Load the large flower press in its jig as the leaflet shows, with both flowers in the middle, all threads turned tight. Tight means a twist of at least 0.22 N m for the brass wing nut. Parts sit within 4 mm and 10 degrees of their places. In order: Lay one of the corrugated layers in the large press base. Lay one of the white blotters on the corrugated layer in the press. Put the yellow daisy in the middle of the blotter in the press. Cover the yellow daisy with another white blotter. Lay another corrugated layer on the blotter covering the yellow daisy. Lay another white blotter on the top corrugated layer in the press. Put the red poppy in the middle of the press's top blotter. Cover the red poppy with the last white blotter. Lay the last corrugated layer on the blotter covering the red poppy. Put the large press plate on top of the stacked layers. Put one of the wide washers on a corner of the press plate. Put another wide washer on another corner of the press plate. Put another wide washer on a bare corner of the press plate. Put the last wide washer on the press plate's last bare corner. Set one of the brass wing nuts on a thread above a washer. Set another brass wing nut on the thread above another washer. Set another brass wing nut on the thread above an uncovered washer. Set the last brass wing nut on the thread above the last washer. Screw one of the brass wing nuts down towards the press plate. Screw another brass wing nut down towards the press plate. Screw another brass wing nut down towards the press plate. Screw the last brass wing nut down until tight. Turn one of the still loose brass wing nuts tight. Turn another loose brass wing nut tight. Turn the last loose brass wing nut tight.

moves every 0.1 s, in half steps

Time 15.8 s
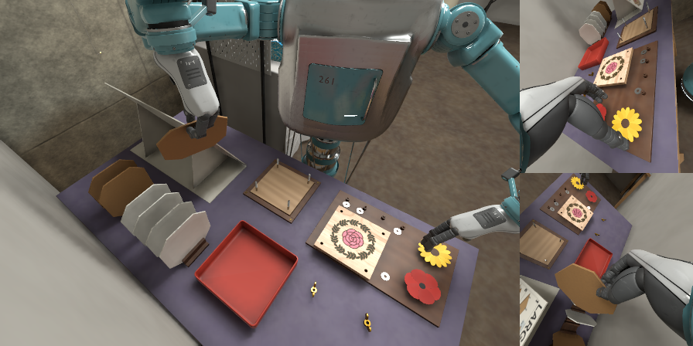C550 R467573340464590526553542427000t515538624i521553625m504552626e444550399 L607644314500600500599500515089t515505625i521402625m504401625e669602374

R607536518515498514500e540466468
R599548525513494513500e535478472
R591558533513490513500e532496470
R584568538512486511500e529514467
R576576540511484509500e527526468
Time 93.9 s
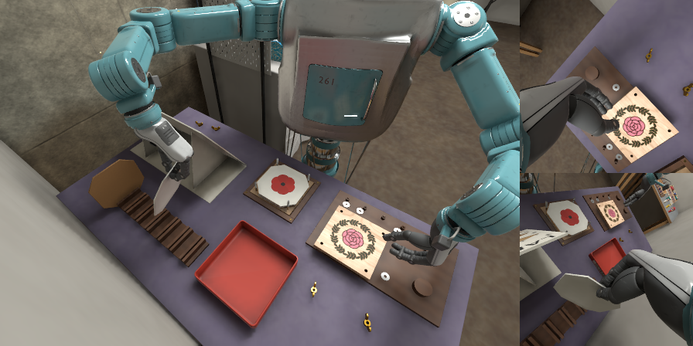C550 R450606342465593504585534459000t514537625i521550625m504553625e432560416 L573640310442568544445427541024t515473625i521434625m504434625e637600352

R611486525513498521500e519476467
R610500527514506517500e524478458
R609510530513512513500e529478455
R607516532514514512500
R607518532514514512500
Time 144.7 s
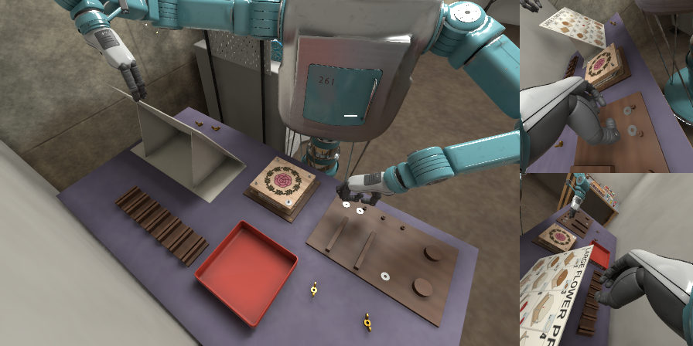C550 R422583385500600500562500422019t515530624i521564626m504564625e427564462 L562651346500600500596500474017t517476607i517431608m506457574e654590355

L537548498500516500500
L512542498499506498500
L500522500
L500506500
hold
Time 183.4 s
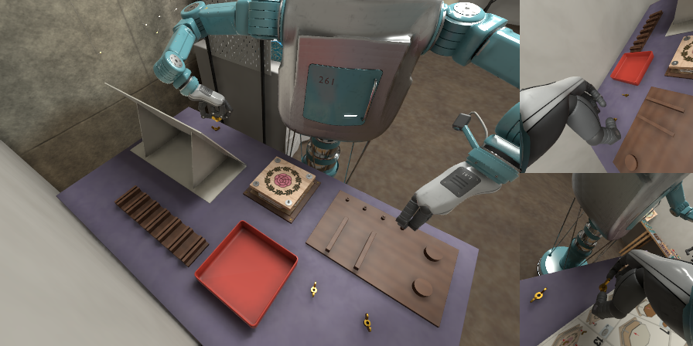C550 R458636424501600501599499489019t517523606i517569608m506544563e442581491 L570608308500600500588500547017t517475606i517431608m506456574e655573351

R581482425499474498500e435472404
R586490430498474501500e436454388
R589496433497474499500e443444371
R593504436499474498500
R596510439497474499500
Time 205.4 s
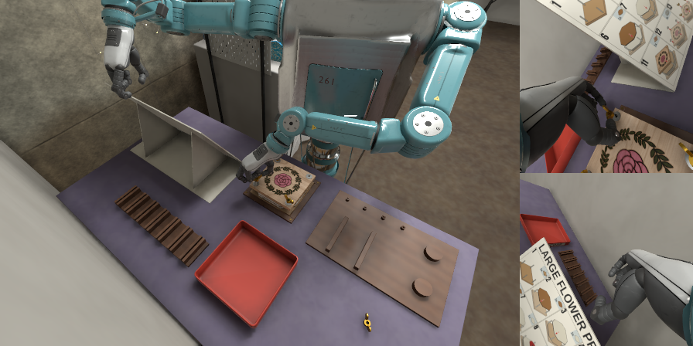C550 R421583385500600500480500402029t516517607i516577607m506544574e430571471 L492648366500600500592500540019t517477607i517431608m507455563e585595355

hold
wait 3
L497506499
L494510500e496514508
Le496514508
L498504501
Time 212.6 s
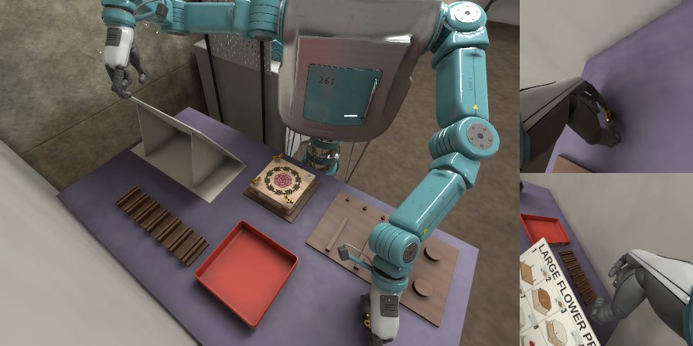C550 R421583385500600500480500402029t516517607i516577607m506544574e430571470 L555665274500600500504500600021t516479607i517429608m506456574e607598349

Lt500501499i500501499
Lt500499498i500503498m500500498
Lt500497499m500500497
Li501505499m500500497
Lt501496499m500500497
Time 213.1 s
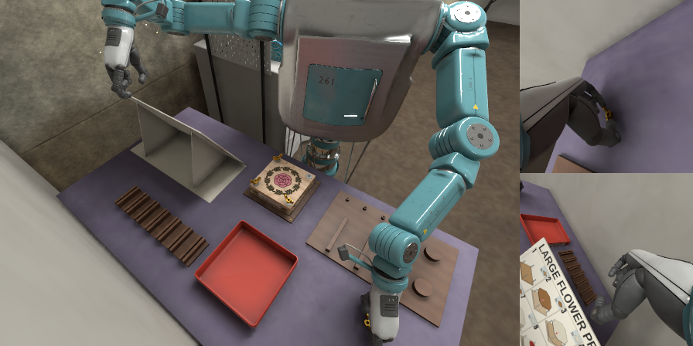C550 R421583385500600500480500402029t516517607i516577607m506544574e430571470 L555665274500600500504500600019t516478606i517431607m507456572e607598349

Lm500500497
Lt500496499m500500497
Lm500500497
hold
L500494500m500500497
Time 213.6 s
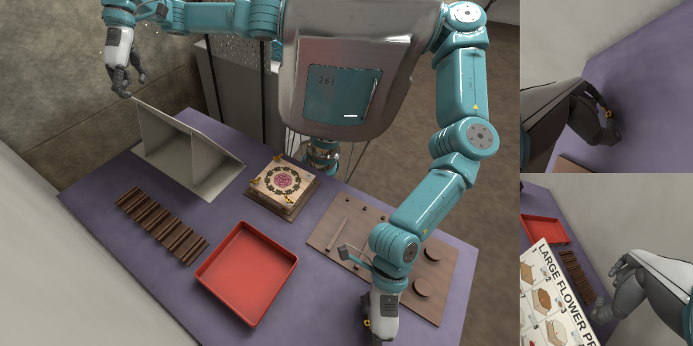C550 R421583385500600500480500402029t516517607i516577607m506544574e430571470 L555665274500600500504500600019t517477607i517431608m507456567e607598349

L500480500
L500458500
L501434502500502500500i501506498m500499498
L497428516500508500500
L490436541500520500500
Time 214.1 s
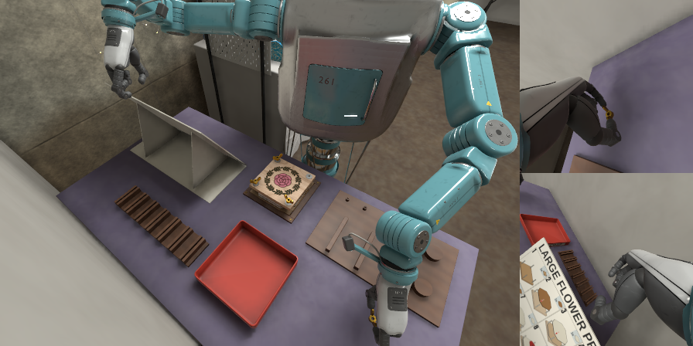C550 R421583385500600500480500402029t516517607i516577607m506544574e430571470 L555652275499600500506500600019t517477607i517431608m507455563e613594346

L486456566500532500500e563488494
L484476575500536500500
L484490579502538499500
L484496579502538499500
L483496577502538499500
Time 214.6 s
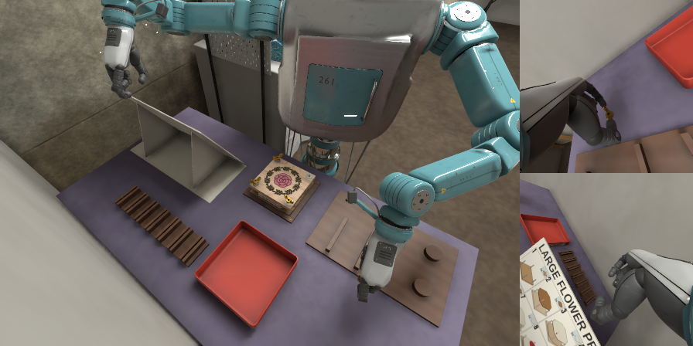C550 R421583385500600500480500402029t516517607i516577607m506544574e430571470 L551646292500600499534501594019t517477607i517431608m507455563e628593347

L481496578502538499500
L481494578502538499500
L483494577502536499500e524496503
L483494577500536500500e520494502
L483494577500538500500e518496503
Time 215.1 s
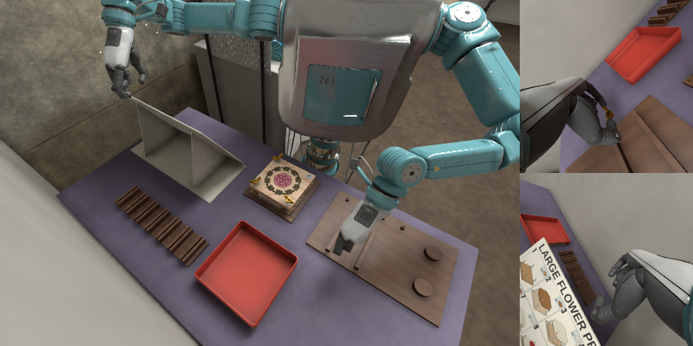C550 R421583385500600500480500402029t516517607i516577607m506544574e430571470 L547644313500600500564500577019t517477607i517431608m507455563e635593348

L483492577503538501500e511496503
L483492575502536499500
L483492575500536500500
L481494578500538500500
L483494577502538499500
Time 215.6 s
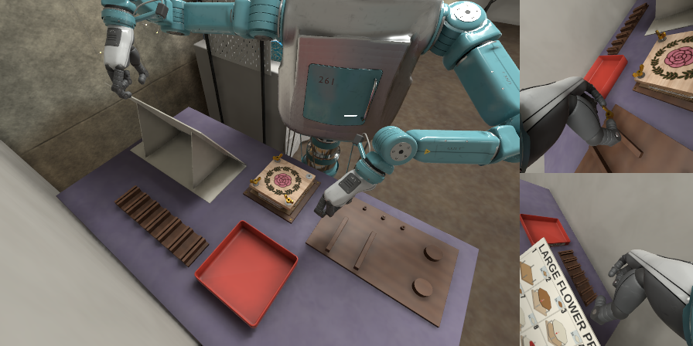C550 R421583385500600500480500402029t516517607i516577607m506544574e430571471 L542642336500600499588500547019t517477607i517431608m507455563e637593349

L483492577502538499500
L483492577502538499500
L483494577501536502500e485494494
L483494575501536502500
L481492578502538499500
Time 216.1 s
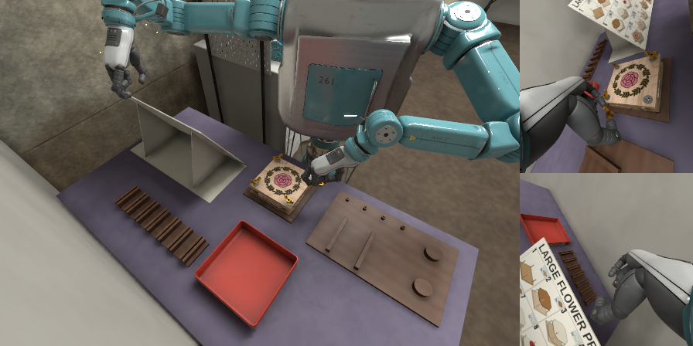C550 R421583385500600500480500402029t516517607i516577607m506544574e430571470 L537640357499600500599501514019t517477607i517431608m507455563e633592347

L483500575502536499500
L484514568500534500500
L490532552500526500500
L494544525
L498538507
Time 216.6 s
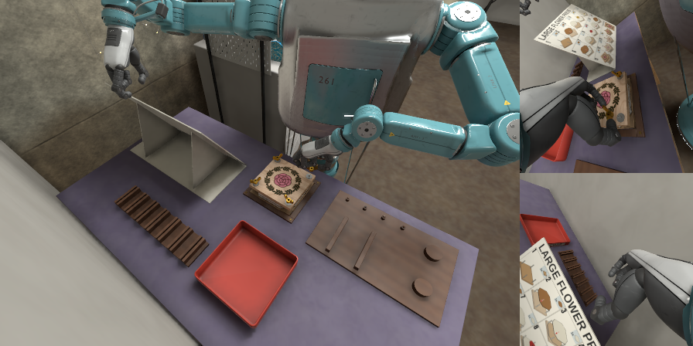C550 R421583385500600500480500402029t516517607i516577607m506544574e430571470 L534646372500600500599500489019t517477607i517431608m507455563e627596348

L500518500
hold
L500500500500500500500
L500500500
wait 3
L498506501
L495512504
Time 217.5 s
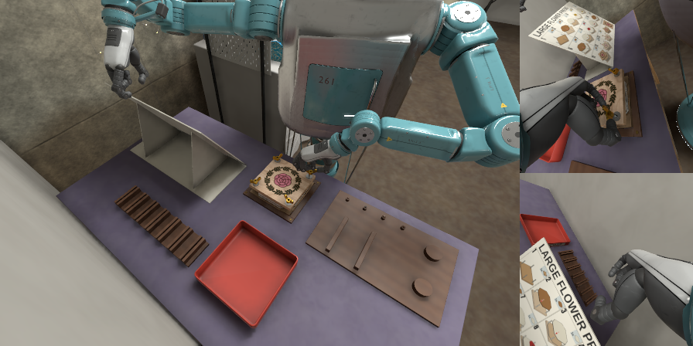C550 R421583385500600500480500402029t516517607i516577607m506544574e430571470 L534648372500600500599500489019t517477607i517431608m507455563e627597348

hold
L499504503
L500508500
L500512500
L500508500
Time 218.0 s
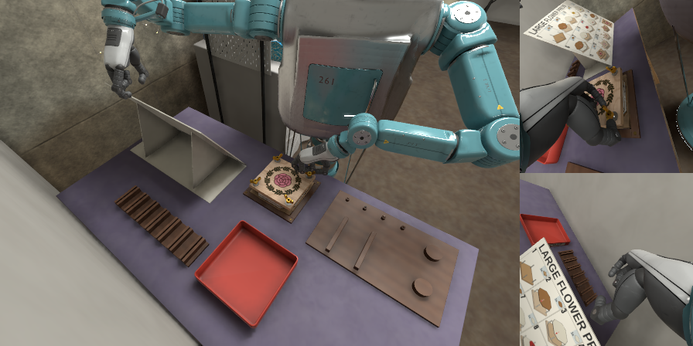C550 R421583385500600500480500402029t516517607i516577607m506544574e430571470 L533651373500600500599500489019t517477607i517431608m507455563e627599349

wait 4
Lt500498499i500503499
Lt500500499i500501500
Lt500501500i500499500
Lt500502500i500498500
Lt500503500i500498500
Lt500503500i500497500
Lt499506500i499493499m500501504
Lt499503500i499494499m500502507
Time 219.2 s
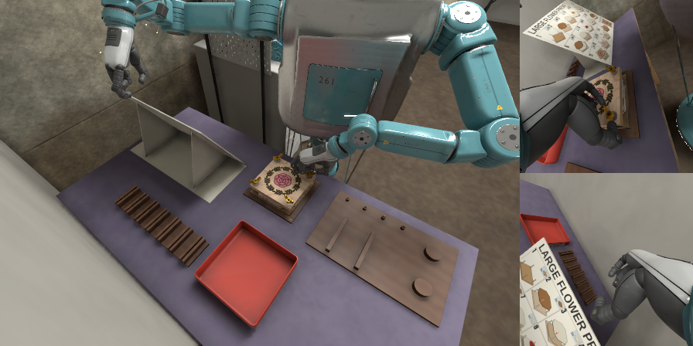C550 R421583385500600500480500402029t516517607i516577607m506544574e430571470 L533651373500600500599500489025t517481607i517427608m507455563e627599349

Lm500502507
Lm500500506
Lm500499504
Lm500499503
L500492500
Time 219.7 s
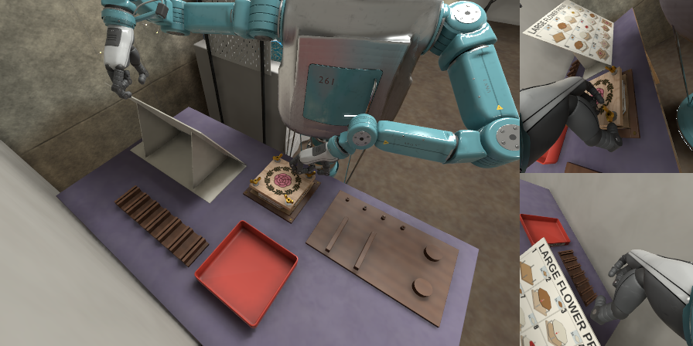C550 R421583385500600500480500402029t516517607i516577607m506544574e430571470 L533651373500600500599500489029t516484607i516422608m507456573e627599349

L500478500
L500462500
L502452499
L500450500
L500458500
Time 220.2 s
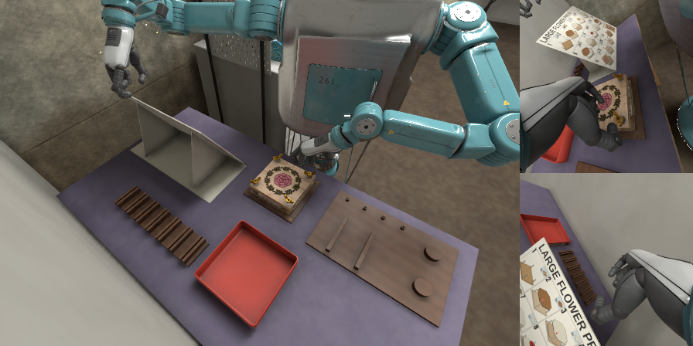C550 R421583385500600500480500402029t516517607i516577607m506544574e430571470 L533643373499600500599501489029t516484607i516422608m507456574e626594347

L500472500e497478490
L500488500
hold
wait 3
L500500500t500500501i499499502
Lt501504508i498494510
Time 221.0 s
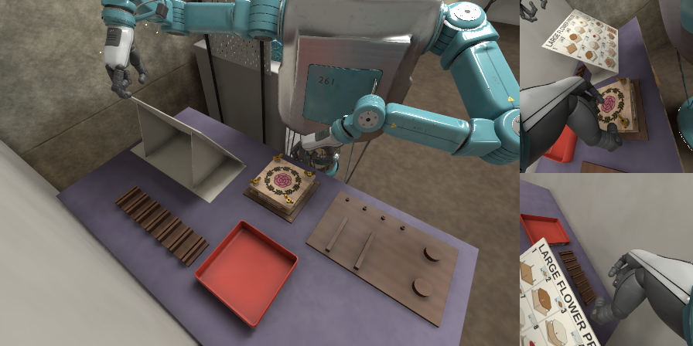C550 R421583385500600500480500402029t516517607i516577607m506544574e430571470 L533638373500600500599500489030t516484608i516421609m507456574e626592346

Lt501513515i498483516
Lt500522515i500479513
Lt497523507i502484506
Lt499515501
Lt499506499i500496499
